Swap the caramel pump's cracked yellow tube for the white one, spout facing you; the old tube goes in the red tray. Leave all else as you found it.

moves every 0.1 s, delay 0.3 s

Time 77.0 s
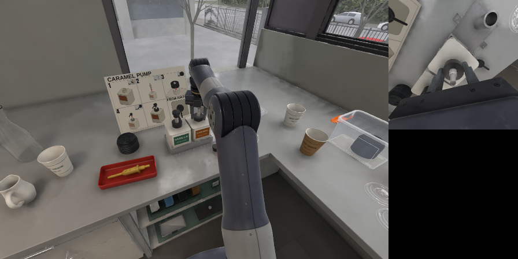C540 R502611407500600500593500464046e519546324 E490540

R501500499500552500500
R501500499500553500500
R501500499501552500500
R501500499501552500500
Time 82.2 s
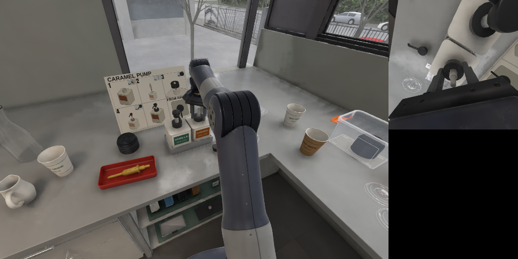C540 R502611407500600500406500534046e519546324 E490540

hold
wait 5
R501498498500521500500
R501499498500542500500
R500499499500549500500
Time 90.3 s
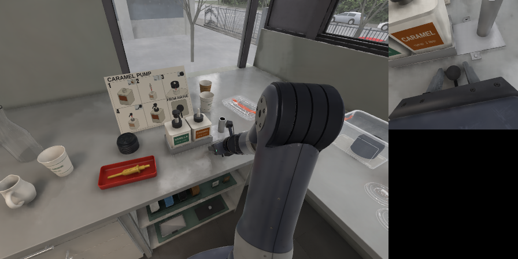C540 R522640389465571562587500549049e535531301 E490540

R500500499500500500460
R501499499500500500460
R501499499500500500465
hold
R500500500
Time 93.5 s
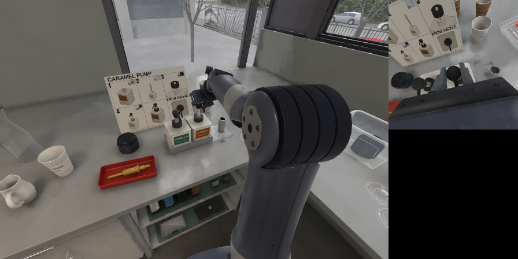C540 R501591410472571565592500540033e527527291 E490540

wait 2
R501500499
hold
R501501500
R501504501
R500508501
R500509500
R500509499
R501510499
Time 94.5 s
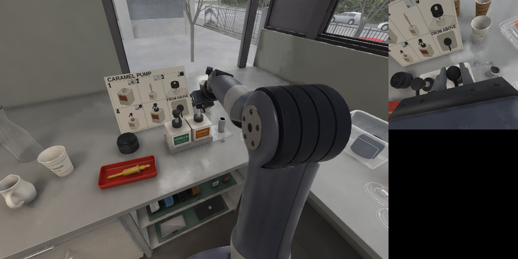C540 R501593410472571565592500540033e527527291 E490540

R501509500
R501503499
hold
hold
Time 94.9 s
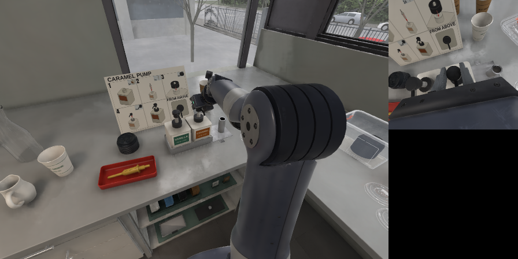C540 R501596410472571565592500540033e527527292 E490540

R500507499
R500510499
R500512499
R500514499
R501514500
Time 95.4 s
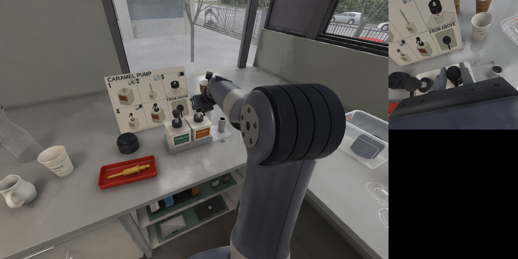C540 R501596410472570566592500540033e527527292 E490540

R501513500498500499500
R501510500
R501506499
R501501499
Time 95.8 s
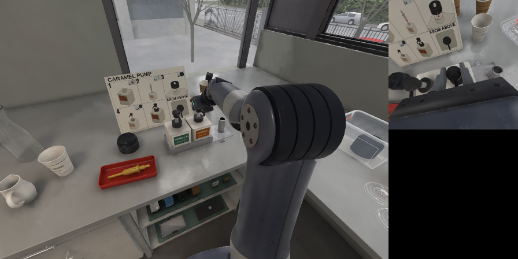C540 R501597411471569566592500540033e527527293 E490540

R501498499
R501497500
hold
hold
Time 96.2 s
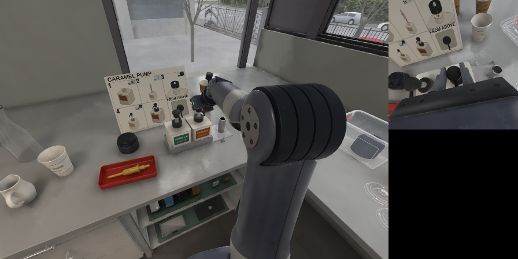C540 R501597410472570566592500540033e527527292 E490540

R500498499
hold
R501500499
R501502499500500500518
hold
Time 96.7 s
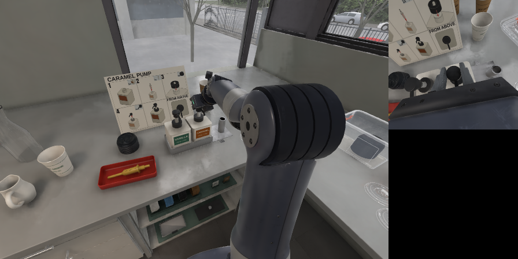C540 R501596410472571565592500540033e527527292 E490540

hold
hold
R501499499500500500504
R503495494
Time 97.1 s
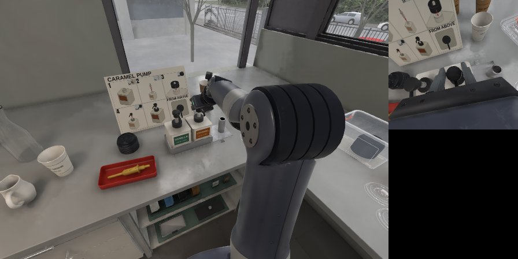C540 R501597410472571565592500540048e527527292 E490540

R505488488500500500511
R509477478
R513468471500500500513
R515464467
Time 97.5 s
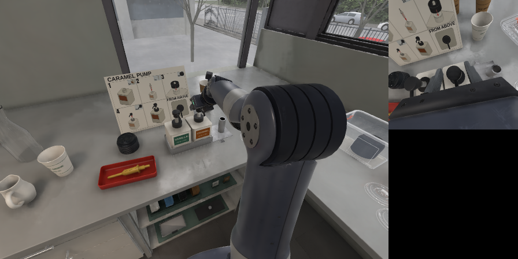C540 R502595408472571565592500540059e528526289 E490540

R514466468500500500506
R511474476
R507484485
R504493493
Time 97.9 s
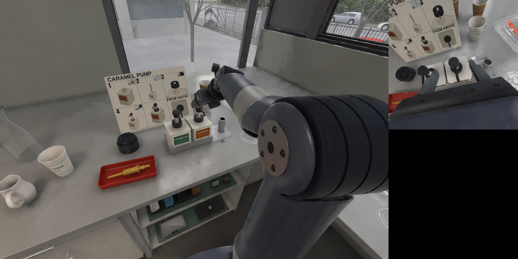C540 R507582396472570565592500540080e530523273 E490540

R501498498
hold
hold
hold
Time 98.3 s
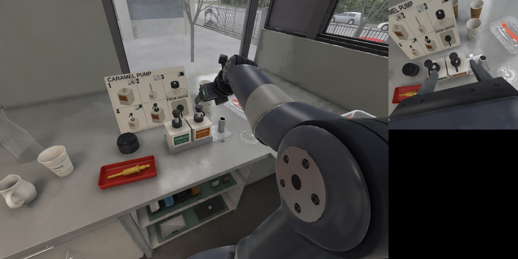C540 R510576391472570565592500540080e530523268 E490540

hold
hold
hold
hold
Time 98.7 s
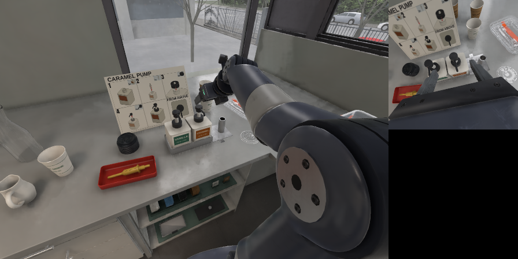C540 R510576391472571565592500540080e530523268 E490540

hold
hold
hold
hold
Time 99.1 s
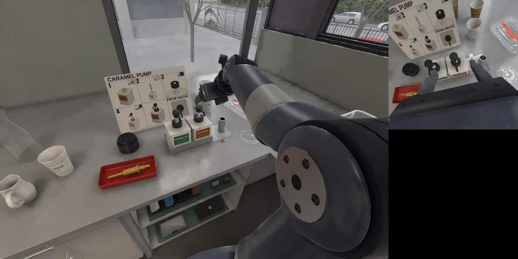C540 R510576391472571565592500540080e530523268 E490540

done
